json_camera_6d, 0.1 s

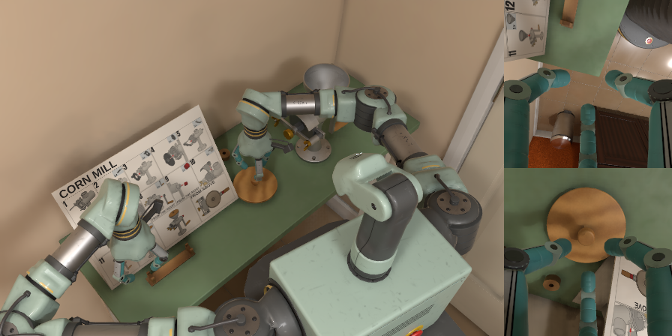R 8 -1 1443, 0 62 79, -75 52 -41, 41, tips 0 -29 146, 25 14 146, -24 14 146. L -241 209 1128, 1 62 78, 100 2 -2, 45, tips 0 30 146, 26 -15 147, -26 -15 147. Base. Camera 1227, 0 -62 -79
{"right": {"position": [0.008, -0.001, 1.443], "rotation": [0.666, 0.588, -0.459, -0.746, 0.523, -0.413], "gripper": 0.041, "thumb": [0.000, -0.029, 0.146], "index": [0.025, 0.014, 0.146], "middle": [-0.024, 0.014, 0.146]}, "left": {"position": [-0.241, 0.209, 1.128], "rotation": [0.032, -0.783, 0.621, 0.999, 0.021, -0.024], "gripper": 0.045, "thumb": [0.000, 0.030, 0.146], "index": [0.026, -0.015, 0.147], "middle": [-0.026, -0.015, 0.147]}, "base": [0.000, 0.000, 0.000]}

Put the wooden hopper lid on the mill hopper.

{"right": {"position": [0.009, 0.002, 1.447], "rotation": [0.669, 0.586, -0.458, -0.743, 0.525, -0.414], "gripper": 0.041, "thumb": [0.000, -0.029, 0.146], "index": [0.025, 0.015, 0.146], "middle": [-0.025, 0.014, 0.146]}, "left": {"position": [-0.241, 0.209, 1.128], "rotation": [0.032, -0.783, 0.621, 0.999, 0.022, -0.023], "gripper": 0.045, "thumb": [0.000, 0.030, 0.146], "index": [0.027, -0.016, 0.147], "middle": [-0.026, -0.016, 0.147]}, "base": [0.000, 0.000, 0.000]}
